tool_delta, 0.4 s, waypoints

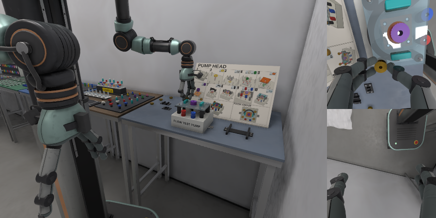R -172 237 270, 0 100 0, 23 0 97, 126, tips 0 -75 146, 12 74 147, -12 74 147. L 111 254 841, 0 100 0, -68 0 -73, 18, tips 0 18 146, 12 -16 146, -12 -18 147. Base. Camera 374, -1 35 94, 100 2 0

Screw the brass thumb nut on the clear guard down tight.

R500500500 L499499500500500602482t500488495i500508497m500509497
